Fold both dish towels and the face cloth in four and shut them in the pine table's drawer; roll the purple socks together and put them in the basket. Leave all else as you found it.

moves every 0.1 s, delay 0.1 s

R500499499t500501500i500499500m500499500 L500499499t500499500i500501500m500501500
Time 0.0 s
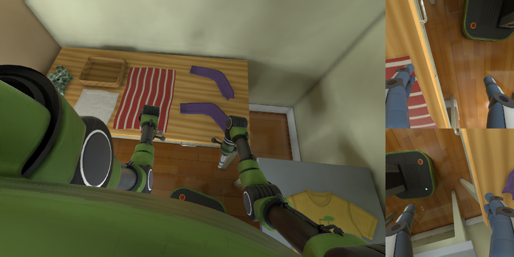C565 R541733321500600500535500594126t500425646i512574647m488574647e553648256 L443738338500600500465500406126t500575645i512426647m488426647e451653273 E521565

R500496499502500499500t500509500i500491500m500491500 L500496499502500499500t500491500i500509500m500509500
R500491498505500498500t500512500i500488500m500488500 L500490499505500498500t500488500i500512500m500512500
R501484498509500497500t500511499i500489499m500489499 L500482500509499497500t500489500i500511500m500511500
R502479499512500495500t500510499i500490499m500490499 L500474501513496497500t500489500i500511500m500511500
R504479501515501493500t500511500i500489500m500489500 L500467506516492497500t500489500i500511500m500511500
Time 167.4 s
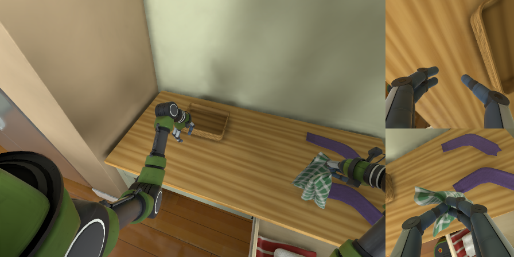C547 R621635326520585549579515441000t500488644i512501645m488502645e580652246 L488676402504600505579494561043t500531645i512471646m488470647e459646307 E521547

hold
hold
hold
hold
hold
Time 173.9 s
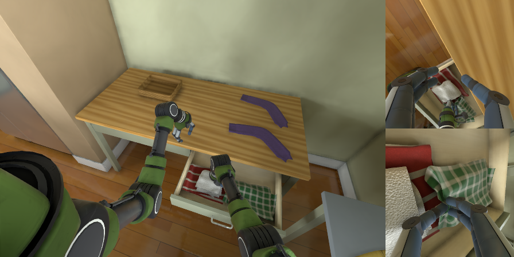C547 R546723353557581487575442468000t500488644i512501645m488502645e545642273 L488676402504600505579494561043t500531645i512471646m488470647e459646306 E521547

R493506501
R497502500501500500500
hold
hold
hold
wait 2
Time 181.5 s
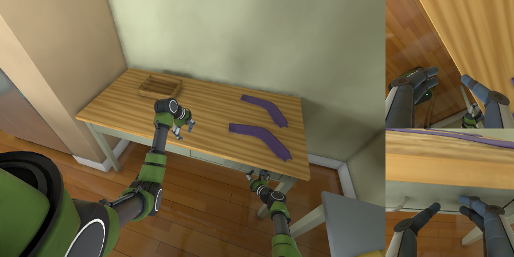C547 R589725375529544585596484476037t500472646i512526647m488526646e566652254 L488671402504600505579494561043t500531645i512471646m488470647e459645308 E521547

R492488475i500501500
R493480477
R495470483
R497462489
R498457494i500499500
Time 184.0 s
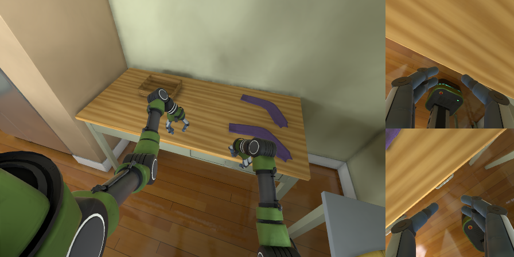C547 R552682370505599515561509421042t500470646i512529647m488529647e557649263 L478679415502600501600498506043t500531645i512471646m488470647e455630327 E521547

R488495502491508504500 L497501503500506500500
R494497500495504502500 L498500501500503500500
hold
hold
L501498498
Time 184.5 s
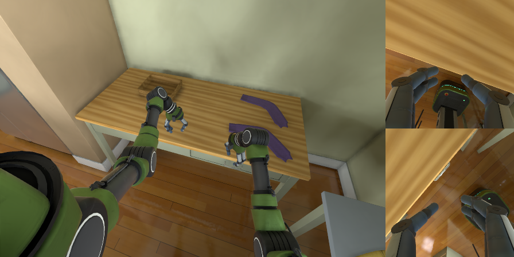C547 R547680371500600501550501414042t500470646i512529647m488529646e555645270 L476681417502600500600498497043t500531645i512471646m488470647e454627331 E521547

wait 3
R500499499
B502501499
B505502497
B511503494
B518503491
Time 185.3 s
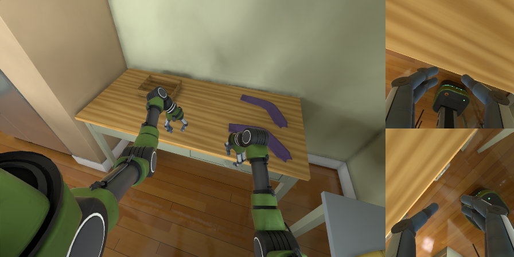C547 R547680371500600502550501414042t500470646i512529647m488529646e555645271 L477680417502600500600498497043t500531645i512471646m488470647e454627331 E521547

B524505488
B529506485
B534507483
B539508480
B543509478
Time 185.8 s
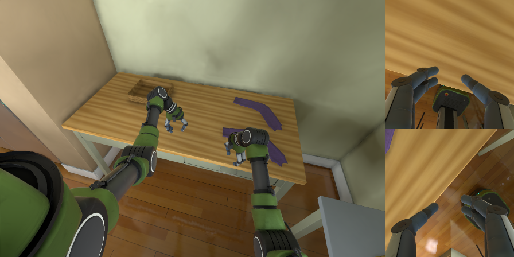C547 R547680371500600501550501414042t500470646i512529647m488529647e555644271 L477681417502600500600498497043t500531645i512471646m488470647e455627331 E521547

B547510475
B551510474
B554511473
B556511472
B557511470
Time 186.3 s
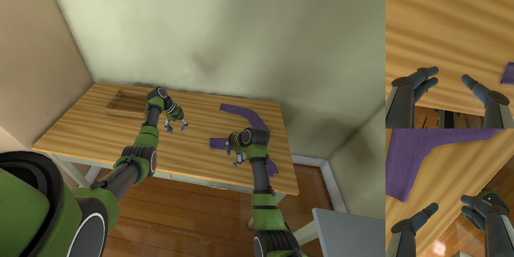C547 R547680371500600501550501414042t500470646i512529647m488529647e555645271 L477681417502600500600498497043t500531645i512471646m488470647e455627331 E521547

B557511470
B557511470
B557511471
B556511471
B555511472
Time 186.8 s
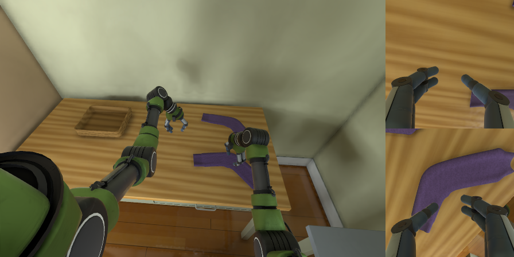C547 R547680371500600501550501414042t500470646i512529647m488529646e555645270 L477681417502600500600498497043t500531645i512471646m488470647e455627331 E521547

B552511473
B549510475
B545509477
B541508479
B536508481
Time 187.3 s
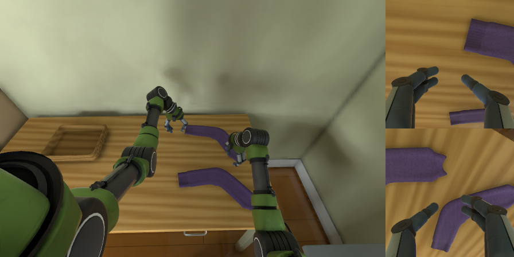C547 R547680370500600501550501414042t500470646i512529647m488529646e555645270 L477681417502600500600498497043t500531645i512471646m488470647e455627330 E521547

B531507483
B526505486
B520504490
B514503493
B508502496
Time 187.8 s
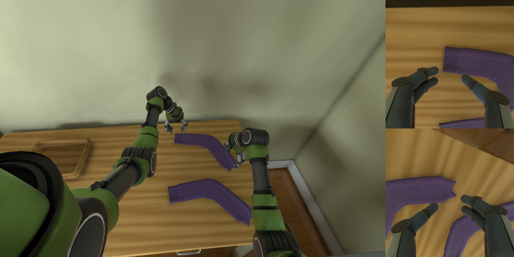C547 R547680370500600501550501414042t500470646i512529647m488529646e555645269 L476681416502600500600498497043t500531645i512471646m488470647e454627330 E521547

hold
hold
hold
hold
hold
